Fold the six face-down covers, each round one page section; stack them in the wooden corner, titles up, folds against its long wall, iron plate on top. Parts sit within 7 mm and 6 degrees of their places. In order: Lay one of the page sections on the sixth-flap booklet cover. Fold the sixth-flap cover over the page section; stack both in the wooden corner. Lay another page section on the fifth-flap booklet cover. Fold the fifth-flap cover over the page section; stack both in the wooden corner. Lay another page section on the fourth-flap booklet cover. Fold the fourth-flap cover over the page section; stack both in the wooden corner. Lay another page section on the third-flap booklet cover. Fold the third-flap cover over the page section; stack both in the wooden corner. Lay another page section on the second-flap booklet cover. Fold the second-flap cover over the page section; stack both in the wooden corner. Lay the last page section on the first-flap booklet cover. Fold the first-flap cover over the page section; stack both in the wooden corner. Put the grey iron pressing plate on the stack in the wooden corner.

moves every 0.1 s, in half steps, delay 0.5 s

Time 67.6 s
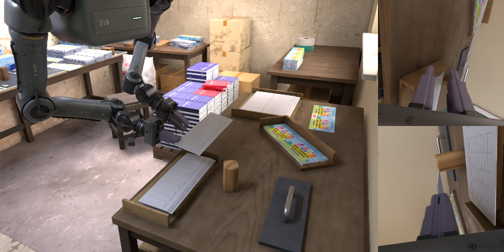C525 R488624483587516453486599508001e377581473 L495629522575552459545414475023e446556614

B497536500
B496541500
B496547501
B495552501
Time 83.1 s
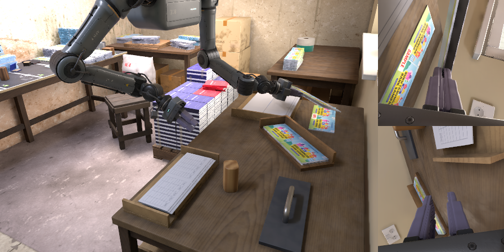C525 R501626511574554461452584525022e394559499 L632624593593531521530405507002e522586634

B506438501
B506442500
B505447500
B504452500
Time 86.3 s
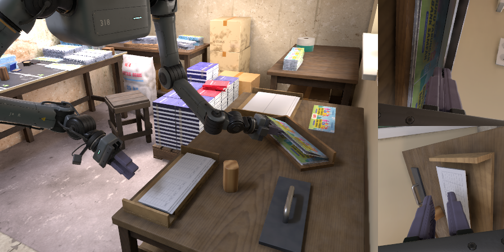C525 R456626437574554461452584525022e348559424 L591638524592532522531405506002e481586558

R500502500 L500500500499500503500
R503518501498500496500 L500506500498500510500
R505536502497500493500 L502512499496500520500
R508556503494500487500 L503516501493500529500
R512572501491500484500 L501516502491500535500
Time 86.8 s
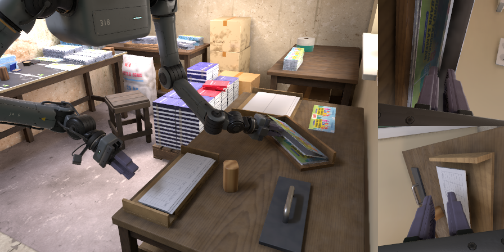C525 R456626437574554461452584525022e348559424 L591638524592532522531405506014e481586558

R521566497494500487500 L498512501492500532500
R529550491497500493500 L493508499495500524500
R530530484 L481504493498500514500
R526514484 L470500492498500505509
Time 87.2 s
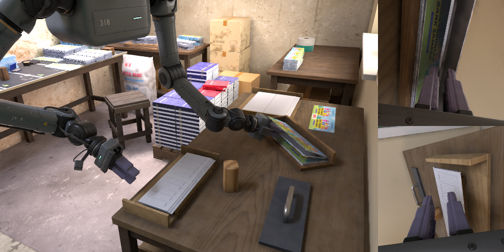C525 R456632438577551460455586524022e350561426 L591640524588542521541409509014e481586559

R514504492500500500500 L468482492
L469462494
R501490502499500498500 L469440494502502499500
R500480500497500493500 L461430491501504497500
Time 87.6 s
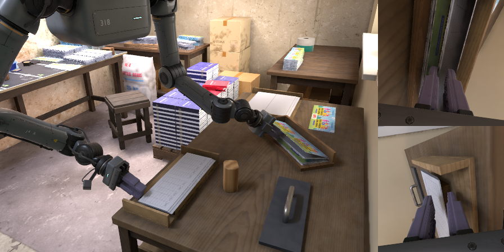C525 R461645436581542458463591520022e356569433 L590642524577561519559420513014e481586560

R497480499491500484500 L439448486501510493500
R496486500488500479500 L413474482502516490500
R495490504490500478500 L401492485501520488500
R497492503490500483478 L400502488501522487500
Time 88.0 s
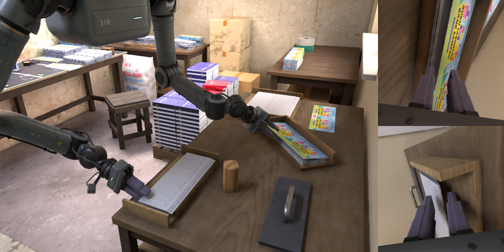C525 R464645435581542458463591520022e358571433 L583636522577562518560421513023e476586561

R501494502493500490500 L399504495501522487500
L399504499501522488500
L400506506500520489500
R500498500 L399506510498520490500
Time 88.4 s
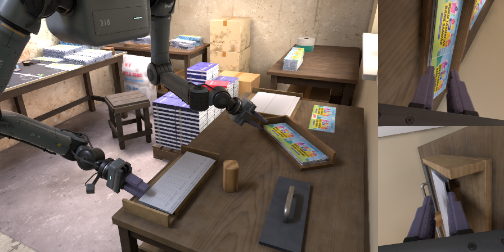C525 R464642435585529456475596514022e358571435 L568626518581557511557418507023e467585567

R500488500499500498500 L397506511499524494500
R498476501498500496500 L397506509501528497500
R497460499498500495500 L396506507501528502500e492454569
R500444500497500493500 L398506506502530504500e498454564
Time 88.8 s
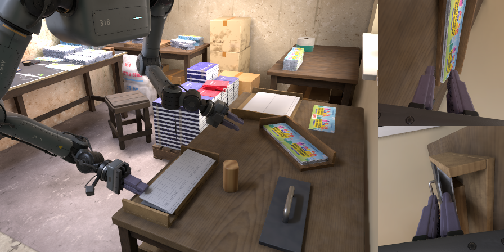C525 R464641435587521455481598510002e360573438 L545627518587550497550413498023e453579582

R510438507495500489500 L404506506502530505500
R520440515494498487500 L412506504503528507500
R539458533495496489500e520514506 L435502503502522505500
R557478544495494489500 L459502501500514504500
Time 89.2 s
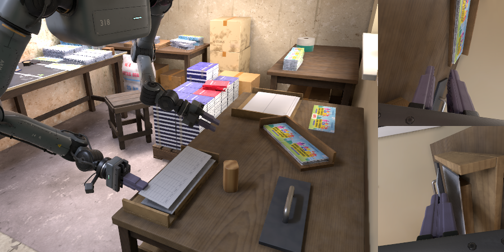C525 R463637435587519455483598509001e359572437 L522628520586547481545412489023e445569597

R567488551496494491500 L480502500499508503500
R564494555497494493500
R554498561
R547500565
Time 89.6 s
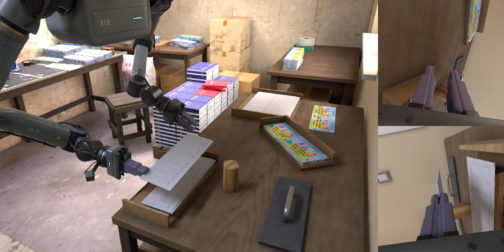C525 R466624438589511455490599505001e356570435 L501629521578551464546414477023e445559610

R538502571502500504500 L501500502
R531504574502502505500
R524508577503504507500
R518508575506506508500
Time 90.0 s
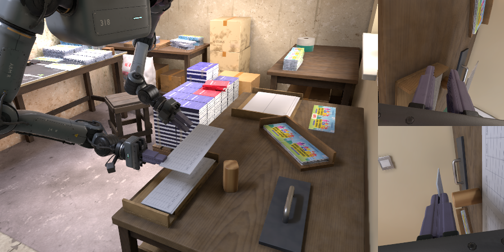C525 R479622448591505459496600502001e365576441 L498630521575552460546415475023e446557613

R513508569506506508500
R508508558503504507500
R505506540502502505500
R503502525502502504500e513500520
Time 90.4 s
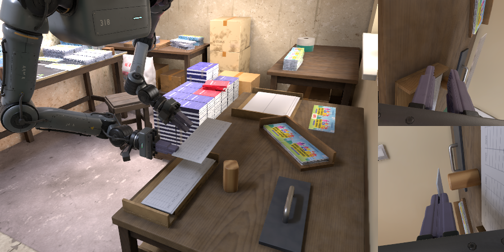C525 R488622465590507458493600503001e372581454 L498630521575552460546415475023e446557613

R501502513e509502509
Re503502503
hold
hold
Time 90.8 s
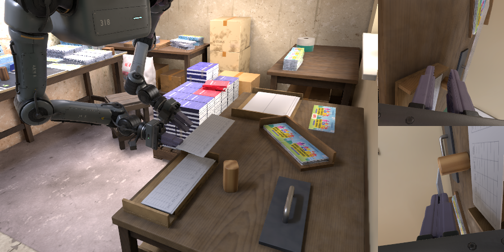C525 R491624480588514455488599507001e377582468 L498630521575552460546415475023e446557613

hold
hold
B500501500
B499506500
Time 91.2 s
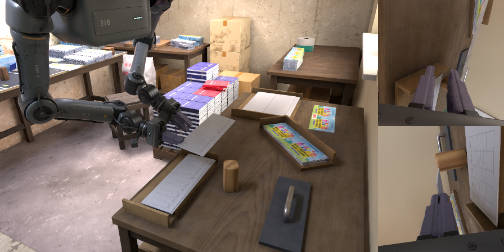C525 R491625482588515454486599507001e379582471 L498630521575552460546415475023e446557613

B499514500
B498522500
B497529500
B497535500
B496541500
B496547500
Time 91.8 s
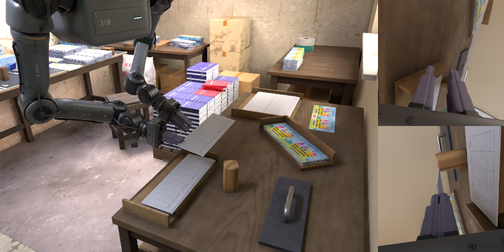C525 R491625482588515454486599507001e380582471 L498630521575552460546415475023e446557614

B495553500
B495558500
B494561500
B494564500
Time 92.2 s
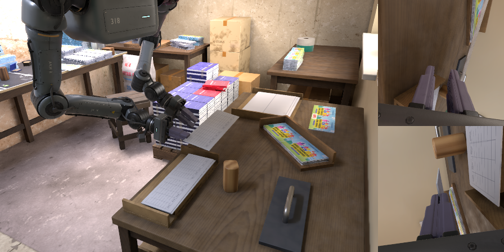C525 R497625493588515454486599507001e386582482 L504630532575552460546415475023e453557624

B494567500
B494569500
B493570500
B493569499
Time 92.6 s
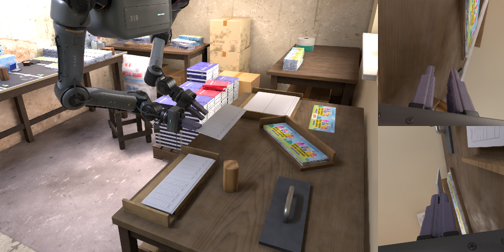C525 R508625510588515454486599507001e398582501 L515630549575552460546415475023e465557644

B494569499
B494568500
B494566500
B494563500
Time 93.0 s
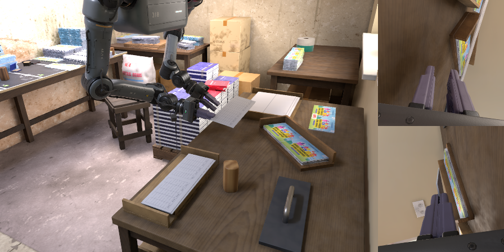C525 R525625538588515454486599507001e414582527 L532630577575552460546415475023e480557669

B494560500
B495555500
B495550500
B496545500
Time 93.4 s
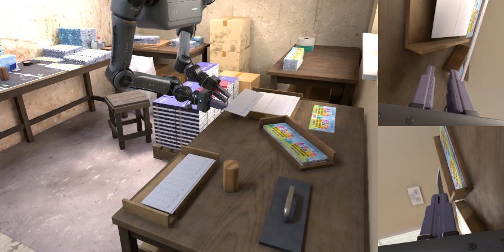C525 R541625564588515454486599507001e430582553 L548630603575552460546415475023e497557696

B497539500
B497533500
B497526500
B498519500
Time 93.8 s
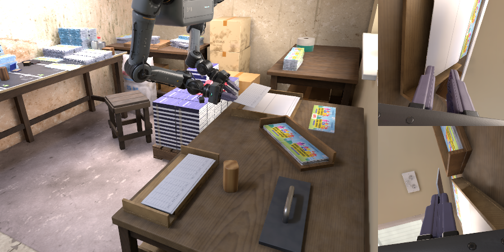C525 R554625585587515454486599507001e444582576 L561630624575552460546415475023e511557719

B499511500
hold
hold
hold
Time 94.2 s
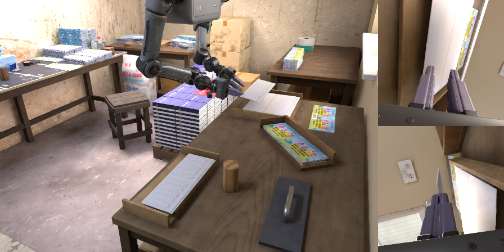C525 R565625603587515454487599507001e453582592 L572629642575552460546415475023e520557734

hold
hold
hold
hold
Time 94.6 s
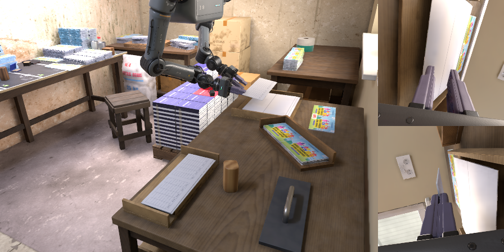C525 R568625608587515454487599507001e456582597 L575629647575552460546415475023e523557739

R501516502502500504500
R503534503503500507500
R503546503506500508500
R503550503506500508500
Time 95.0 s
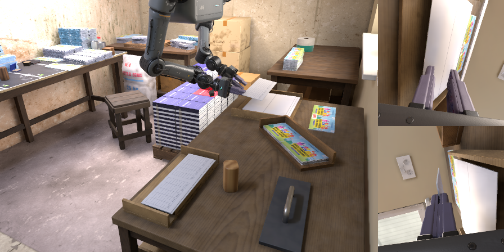C525 R568625607587515454486599507001e456582596 L575630646575552460546415475023e523557739

R504546505504500509500
R503536503504500509512
R503518501
hold
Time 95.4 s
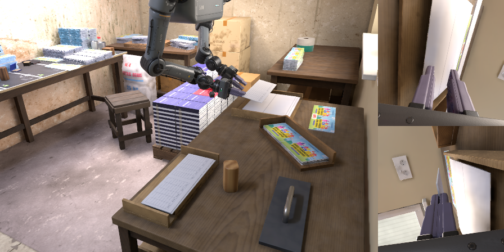C525 R568628608587518454484598508001e457582597 L575630646575552460546415475023e523557739

R500500500
hold
hold
R500500500501500502500
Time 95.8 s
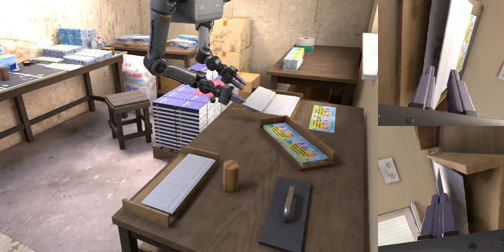C525 R569638609585526455477597512001e460582600 L575630647575552460546415475023e523557739

R500504500507500515500
R500510500515500528500 L502502499
R500510500519500533500 L507516497498500496500
R496510502516500530500 L513532494495500494500
R485506507508500518500 L522550490493500490500
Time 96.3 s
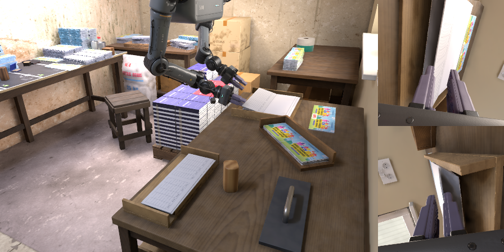C525 R569639609585526455477596512013e460582600 L575630647575552460546415475023e523557739

R474500510503498507487 L527564488492500488500
R461486496502492504500 L532556483494500492500
R456474476502484504500 L537538481498500495500
R461464456501476502500 L535520480499500498500
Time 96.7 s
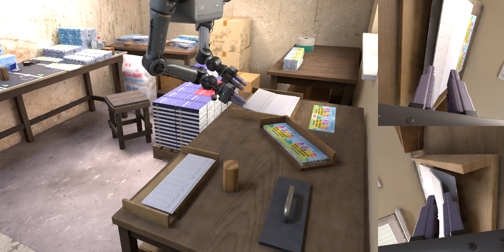C525 R569640609579545458461589521013e458582599 L575631646576551460545414476023e523558738

R473460444502470499500 L526508484
R491462445502466499500 L514502492
R508468448499464498500e484474371 L505500498
R523474453498464496500e502472377 L503490501499500498500
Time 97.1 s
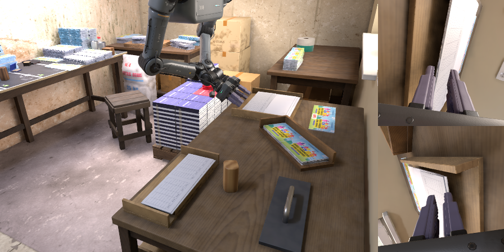C525 R564640609576554463452584523013e452581596 L581643644580543457538410480023e525565730

R529480456500464496500 L500478500497500493500
R537486461502466495500 L498470501492500486500
R544494465500466496500 L498466501488500479500
R551498468500464496500 L500468500488500477500
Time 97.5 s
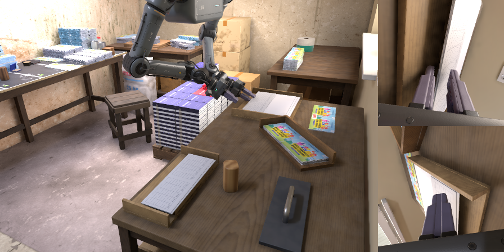C525 R557632599581555480447584513000e440577572 L587646640580542457537409481023e528568727

R555502471503464497500 L502474499489500481478
R558502474503464497500 L502486499495500489500
R559504476503464497500
R559506476503464497500 L500500500
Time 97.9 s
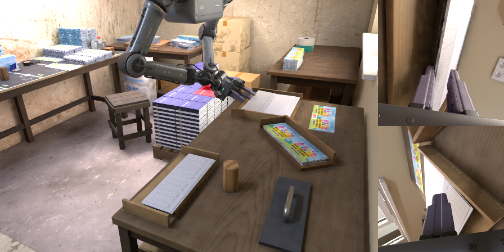C525 R564627589585552503448585499000e442570548 L587642640582536456532407484023e527568728

R558504474501464497500 L500498500
R558504474501464497500 L500482500496500495500
R555504475501466497500 L498464501494500492500
R544502480501472497500 L496442502492500486500
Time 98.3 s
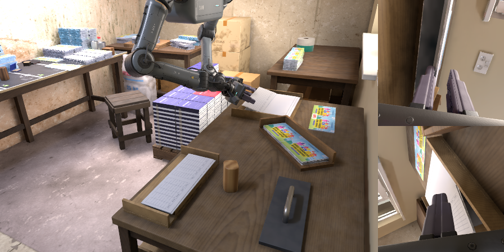C525 R576627582583550526453587485000e453566534 L587636640586522454520402490016e526568726

R532502488501480497500 L495428504490500483500
R524506509502490499500 L495438504493500485500
R521510532500496500500 L497456503495500489500
R529516555 L498478501
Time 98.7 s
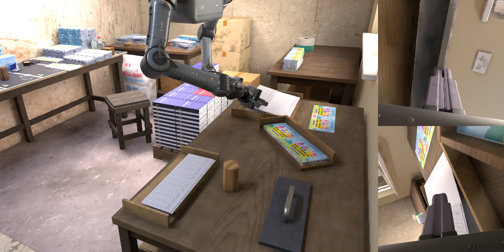C525 R589628577574547548460588475000e470565527 L587635640586520454518402491002e526568727

R533516564 L500496500
R524494553495502504500 L502514499501498502500
R506472532491502509500 L502530499502500505500
R479472521490500511500 L498548496504500509500
